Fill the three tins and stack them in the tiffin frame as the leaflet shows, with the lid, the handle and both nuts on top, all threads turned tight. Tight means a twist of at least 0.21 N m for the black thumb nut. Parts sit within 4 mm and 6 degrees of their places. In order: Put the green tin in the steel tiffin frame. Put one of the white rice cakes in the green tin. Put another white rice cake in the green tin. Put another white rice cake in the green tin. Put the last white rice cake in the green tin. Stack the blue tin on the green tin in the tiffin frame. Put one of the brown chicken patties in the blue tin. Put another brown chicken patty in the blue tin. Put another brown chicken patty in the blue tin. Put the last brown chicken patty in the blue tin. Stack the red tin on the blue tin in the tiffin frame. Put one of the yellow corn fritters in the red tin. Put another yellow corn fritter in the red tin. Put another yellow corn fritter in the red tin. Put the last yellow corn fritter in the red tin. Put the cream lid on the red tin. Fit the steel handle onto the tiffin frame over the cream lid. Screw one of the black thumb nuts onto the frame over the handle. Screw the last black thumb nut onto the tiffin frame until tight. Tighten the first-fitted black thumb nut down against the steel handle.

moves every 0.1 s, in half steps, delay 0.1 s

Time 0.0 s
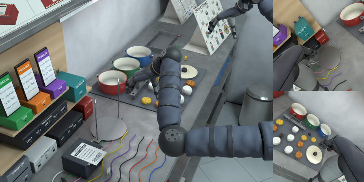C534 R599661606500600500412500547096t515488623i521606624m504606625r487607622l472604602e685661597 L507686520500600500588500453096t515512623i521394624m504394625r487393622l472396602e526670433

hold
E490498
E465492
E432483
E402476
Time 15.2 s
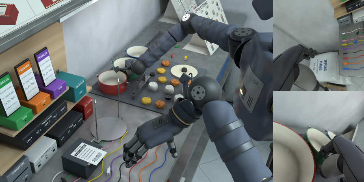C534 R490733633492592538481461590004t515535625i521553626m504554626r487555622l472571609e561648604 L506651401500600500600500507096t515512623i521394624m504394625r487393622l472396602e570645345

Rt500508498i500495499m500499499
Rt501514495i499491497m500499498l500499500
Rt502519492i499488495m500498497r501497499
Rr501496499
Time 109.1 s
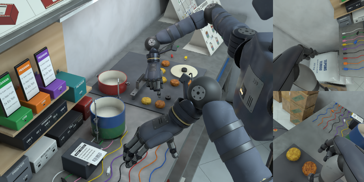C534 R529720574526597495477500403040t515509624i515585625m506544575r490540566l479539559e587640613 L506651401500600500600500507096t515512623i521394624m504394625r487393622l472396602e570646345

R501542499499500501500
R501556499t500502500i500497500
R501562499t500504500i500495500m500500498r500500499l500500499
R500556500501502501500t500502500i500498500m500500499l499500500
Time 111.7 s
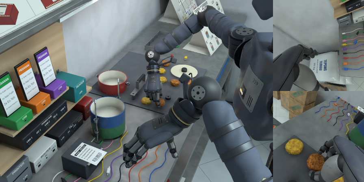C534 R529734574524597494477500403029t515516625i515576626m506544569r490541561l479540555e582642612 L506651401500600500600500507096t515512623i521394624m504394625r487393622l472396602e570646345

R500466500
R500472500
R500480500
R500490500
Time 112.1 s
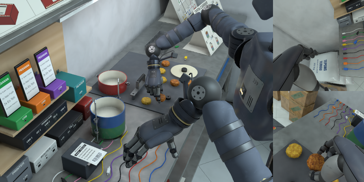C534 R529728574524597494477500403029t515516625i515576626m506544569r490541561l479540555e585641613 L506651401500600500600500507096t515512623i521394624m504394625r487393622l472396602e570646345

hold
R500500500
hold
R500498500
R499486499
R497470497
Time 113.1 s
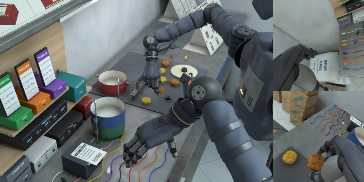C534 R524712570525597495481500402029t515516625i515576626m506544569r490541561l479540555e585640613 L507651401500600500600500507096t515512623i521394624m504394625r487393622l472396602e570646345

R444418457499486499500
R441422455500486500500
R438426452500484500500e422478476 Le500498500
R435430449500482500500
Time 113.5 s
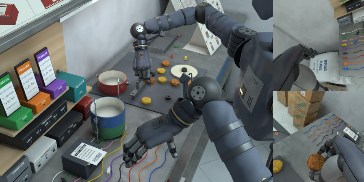C534 R511695561525597498493499400029t515516625i515576626m506544569r490541561l479540555e571637609 L506651401500600500600500507096t515512623i521394624m504394625r487393622l472396602e570645345

R431436445500480500500
R428446442501480499500
R424456440501480499500
R420466439500480500500t499504499i501496499m500500499e401480426
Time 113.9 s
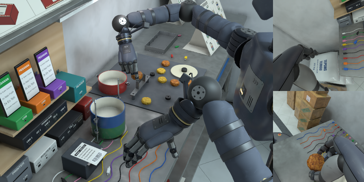C534 R495682549526597502508500400029t515516625i515576626m506544569r490541561l479540555e551632598 L506651401500600500600500507096t515512623i521394624m504394625r487393622l472396602e570645345

R424478440500480500500e408482419
R431486445500482500500
R451496459500486500500
R470500476500490500500
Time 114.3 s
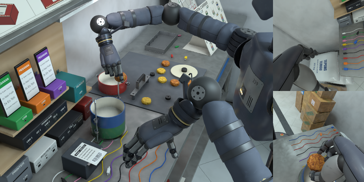C534 R481679537526596505521500402029t514516624i515576625m506544568r490541561l479540555e533630581 L506651400500600500600500507096t515512623i521394624m504394625r487393622l472396602e570645345

R486500491
R497500500500500503500
R501500501
hold
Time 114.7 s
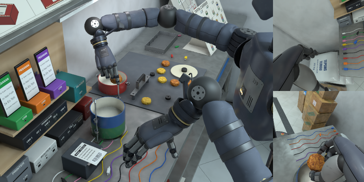C534 R479679536525597506523500403029t514516624i515576625m506544568r490541561l479540555e532630579 L506651401500600500600500507096t515512623i521394624m504394625r487393622l472396602e570645345

R500502500
R500512500
R500528500
R501556499
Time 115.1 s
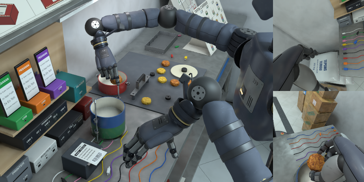C534 R479682536525597506523500403029t514516624i515576625m506544568r490541561l479540555e532632579 L506651400500600500600500507096t515512623i521394624m504394625r487393622l472396602e570645345

R501580499t501504500e493530496
R500596500e494534494
R500602500e494546491
R500604500e493550487
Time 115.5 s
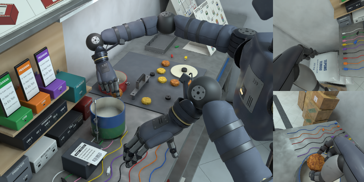C534 R479702536526597506523500403029t515516624i515576625m506544568r490541561l479540555e530640578 L506651401500600500600500507096t515512623i521394624m504394625r487393622l472396602e570645345

R500596500e490542482
R500574500
R500554500
R500538500
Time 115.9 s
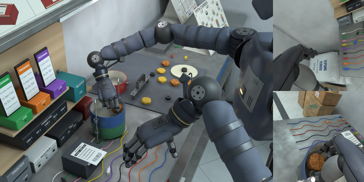C534 R479719536526597506523500403029t515516624i515576625m506544568r490541561l479540555e529649574 L506651401500600500600500507096t515512623i521394624m504394625r487393622l472396602e570645345

R500524500t501503500i500497500
R500512500t500501500i500499500
Rt500499500i500501500
Rt499498500i500502500
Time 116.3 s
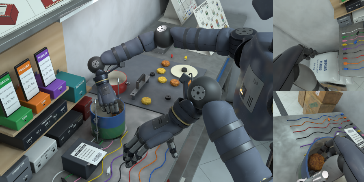C534 R479723536525597506523500403031t515514625i515578625m506544568r490541561l479540555e528651573 L506651401500600500600500507096t515512623i521394624m504394625r487393622l472396602e570645345

Rt500496500i500503500
Rt500496500i500504500
Rt500495500i500506500m500500503r500500502l500500502
Rt500497500m500500505
Rm500500505r500500502
Rr500500502l500500502
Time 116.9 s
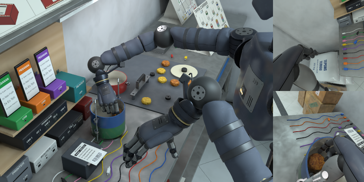C534 R479723536525597506523500403039t515510625i515584625m506544572r490541563l479540557e528651573 L506651401500600500600500507096t515512623i521394624m504394625r487393622l472396602e570645345

Rr500500502
Rm500500501
Rr500499501l500499501
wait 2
R500490500l501500500
R500478500
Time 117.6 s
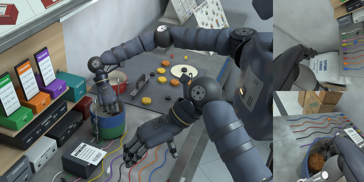C534 R479722536525597506523500403040t515509625i515584625m506544574r490540566l478539559e529650573 L506651401500600500600500507096t515512623i521394624m504394625r487393622l472396602e570645345

R500466500
R501458501
R501436501
R501414499e504454516
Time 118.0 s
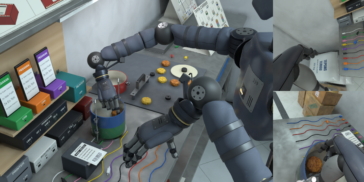C534 R479714536525597506523500403040t515509625i515584625m506544574r490540566l479539559e530646576 L506651401500600500600500507096t515512623i521394624m504394625r487393622l472396602e570645345

R500398500e506446514
R503394500e507452513
R507394501e511454514
R517398509501502501500e523454526
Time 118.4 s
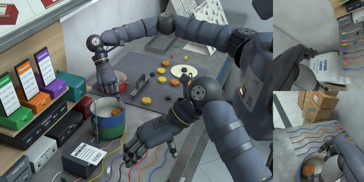C534 R479692536525597506523500403040t515509625i515584625m506544574r490540566l479539559e532634580 L506651400500600500600500507096t515512623i521394624m504394625r487393622l472396602e570645345

R545422523500504506500e551462557
R576450537497508511500e585478588
R593472548497510514500e607496596
R597484553499510516500e614504587
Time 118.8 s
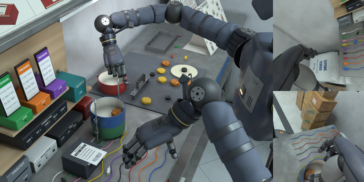C534 R490677541518598505519501402040t515509625i515584625m506544574r490540566l479539559e548629596 L506652400500600500600500507096t515512623i521394624m504394625r487393622l472396602e570645345

R595494555499512516500
R593500557497512517500
R590508562497510517500
R588514568499510516500
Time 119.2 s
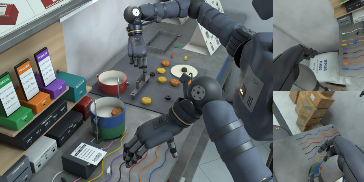C534 R511676554505600502510502401040t515509625i515584625m506544574r490540566l479539559e576634611 L506651400500600500600500507096t515512623i521394624m504394625r487393622l472396602e570645345

R580522572499512516500
R576528574500512517500
R571534577500512517500
R565538577501512516500e619540486
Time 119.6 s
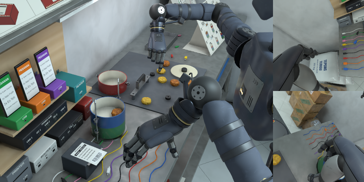C534 R528681570492600502501502400040t515509625i515584625m506544574r490540566l479539559e606643613 L506651401500600500600500507096t515512623i521394624m504394625r487393622l472396602e570645345

R559544579501510516500e608540478
R554548579501510516500e596534472
R549554581501510516500e585528469
R544558581501510516500e571526469
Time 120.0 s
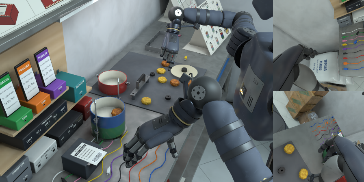C534 R540691587479598503492502400040t515509625i515584625m506544574r490540566l479539559e628650607 L506651401500600500600500507096t515512623i521394624m504394625r487393622l472396602e570645345

R539560582501510516500e558524470
R535562581503510514500e544526473
R531564579503510514500
R527566578503510514500
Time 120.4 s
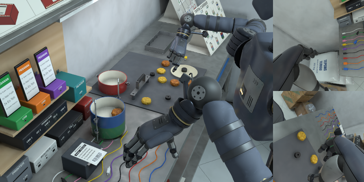C534 R548705605469595506484501401040t515509625i515584625m506544574r490540566l479539559e638656602 L506651400500600500600500507096t515512623i521394624m504394625r487393622l472396602e570645345

R522560571501508513500
R517552559501506510500
R511540545501506507500
R507530533503506506500
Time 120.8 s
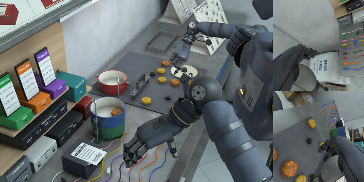C534 R552717620460591508479500402040t515509625i515584625m506544574r490540566l479539559e638661600 L506651401500600500600500507096t515512623i521394624m504394625r487393622l472396602e570645345

R503516517
hold
hold
hold
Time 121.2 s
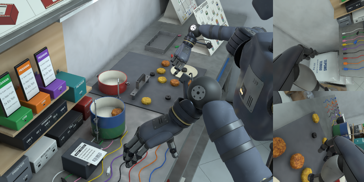C534 R553720623459591510477500403040t515509625i515584625m506544574r490540566l479539559e638662600 L506651401500600500600500507096t515512623i521394624m504394625r487393622l472396602e570645345

hold
R501510501
R503522500
R501542499
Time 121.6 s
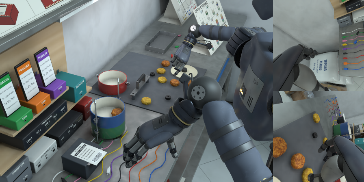C534 R553722623459591510477501403040t515509625i515584625m506544574r490540566l479539559e638662600 L506651401500600500600500507096t515512623i521394624m504394625r487393622l472396602e570645345

R501560499t500503500i500498500
R500562500499498501500i500496500m500500499
R500556500t500502500i500498500m500500501
R501542499t500502500i500497500m500500499
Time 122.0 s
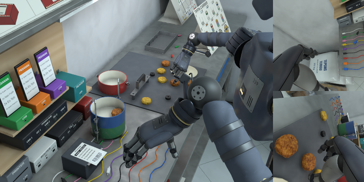C534 R553735623458590509478500403036t515511625i515581625m506544574r490540566l479539559e635667599 L506651401500600500600500507096t515512623i521394624m504394625r487393622l472396602e570645345

R501526499t500501500i500501500m500500501
R500512500i500501500
Rt500499500i500501500
hold
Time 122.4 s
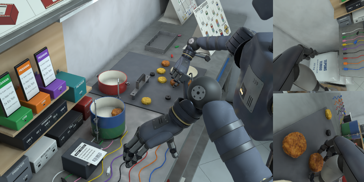C534 R553739623458590509478500403036t515512625i515582625m506544575r490540566l479539559e634668599 L506651401500600500600500507096t515512623i521394624m504394625r487393622l472396602e570645345

Rt500504500i500496500
Ri500495500
Rt500505500i500495500
Rt500504500i500499500
Rt500503500i500497500m500500499
Rt500503499i500496499m500500497r500501498l500500498
Rt500504499i500494499r500500497
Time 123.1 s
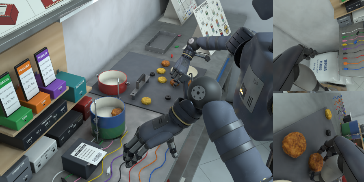C534 R553739623458590509478500403030t515515624i515577625m506544573r490540565l479539558e634668599 L506651401500600500600500507096t515512623i521394624m504394625r487393622l472396602e570645345

Rm500500497r500500497l500500497
Rt500505500m500500497r500500497
Ri501496500m500500497l500501498
Rr500501499
hold
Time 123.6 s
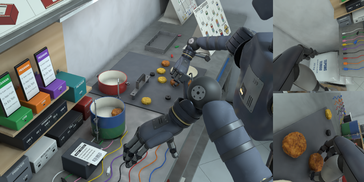C534 R553739623458590509478500403029t515516625i515577625m506544569r490540561l479540555e634668599 L506651401500600500600500507096t515512623i521394624m504394625r487393622l472396602e570645345

R500492500
R500484500
R501476499
R501470499
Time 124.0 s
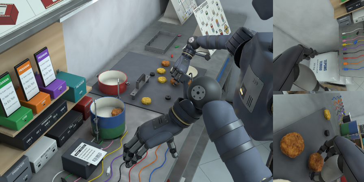C534 R553736623458590509478500403029t515516625i515577625m506544569r491541561l479540555e635667599 L506651401500600500600500507096t515512623i521394624m504394625r487393622l472396602e570645345

R500468500
R500468500
R500472500
R500480500
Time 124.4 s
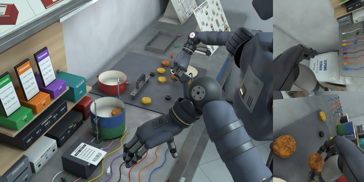C534 R553729623458590509478500403029t515516625i515577625m506544569r491541561l479540555e637664600 L506651401500600500600500507096t515512623i521394624m504394625r487393622l472396602e570645345

R500488500
hold
hold
hold
R499488501
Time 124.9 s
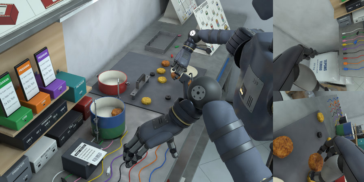C534 R553728623458590509478500403029t515516625i515577625m506544569r491541561l479540555e637664600 L506651401500600500600500507096t515512623i521394624m504394625r487393622l472396602e570645345

R494472500500502500500
R475456497499504499500
R452444494499506499500
R428446493500510500500
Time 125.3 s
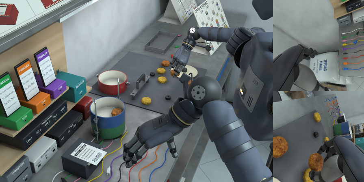C534 R549721622459591510475499403029t515516625i515577625m506544569r491541561l479540555e635661602 L507651401500600500600500507096t515512623i521394624m504394625r487393622l472396602e570645345

R411454490500512500500e452490525
R404456488500514500500
R404458486500516500500
R407458480501516501500
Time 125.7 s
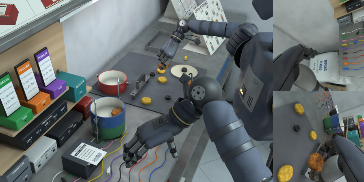C534 R530710620461591514466500406029t515516625i515577625m506544569r491541561l479540555e623657608 L506651401500600500600500507096t515512623i521394624m504394625r487393622l472396602e570645345

R407458477501516501500
R408458476500516500500
R410458471500516500500
R410458466501518501500
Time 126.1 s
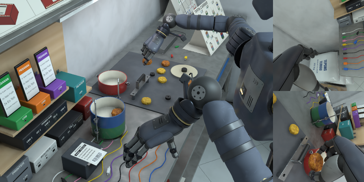C534 R510701616463591518455500411029t515516625i515577625m506544569r491541561l479540555e610650612 L506651401500600500600500507096t515512623i521394624m504394625r487393622l472396602e570645345

R411458462500520503500
R415460455499520501500
R417460447500520500500
R421462440501522501500
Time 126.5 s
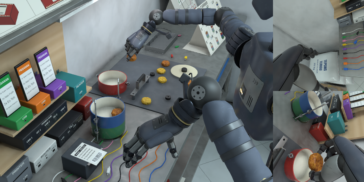C534 R490692607466591524442500418029t515516625i515577625m506544569r491541561l479540555e594641614 L506651401500600500600500507096t515512623i521394624m504394625r487393622l472396602e570645345

R427464435501522501500
R432466426501524501500
R441470418500524500500
R451474411499524501500e432460480
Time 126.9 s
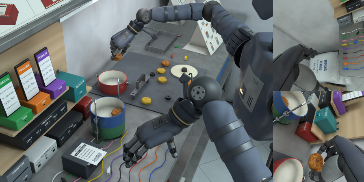C534 R475685592471591530429500430029t515516625i515577625m506544569r491541561l479540555e579635611 L506651401500600500600500507096t515512623i521394624m504394625r487393622l472396602e570645345

R458476407499526501500
R468478402500526500500
R479488397500524500500
R488490397499524501500
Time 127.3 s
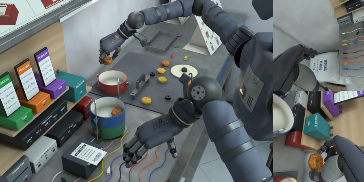C534 R466680571477591535417501444029t515516625i515577625m506544569r491541561l479540555e565626605 L506651401500600500600500507096t515512623i521394624m504394625r487393622l472396602e570645345

R495494398499522501500t501504500r499500499
R502496408500520500500e444468460
R507498422500516500500
R507498439500512500500
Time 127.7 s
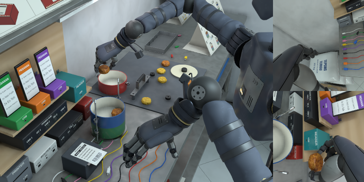C534 R466679550482591538410500457029t515516625i515577625m506544569r490541561l478540555e552620597 L506651401500600500600500507096t515512623i521394624m504394625r487393622l472396602e570645345

R506500458500510500500
R504500479
hold
hold
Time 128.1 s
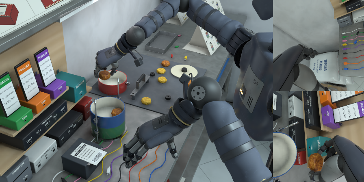C534 R467679542484591539407500463029t515516625i515577625m506544569r490541560l478540555e548619594 L506651400500600500600500507096t515512623i521394624m504394625r487393622l472396602e570645345

R500514500
R500530500
R500556500
R500580500e484524493
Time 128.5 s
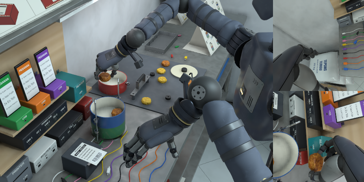C534 R467684543484591539407500463029t515516625i515577625m506544569r490541560l478540555e547622593 L506651400500600500600500507096t515512623i521394624m504394625r487393622l472396602e570645345

R500596500
R500602500
R500604500
R500596500e479540484
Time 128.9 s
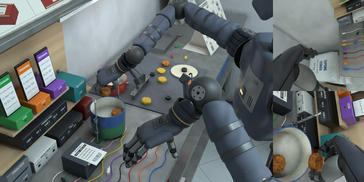C534 R467705543485591539407500463029t515516625i515577625m506544569r490541560l478540555e542631591 L506651400500600500600500507096t515512623i521394624m504394625r487393622l472396602e570645345

R501576499 Le501500499
R501554499
R501536499
R501526501t500503500i500497500
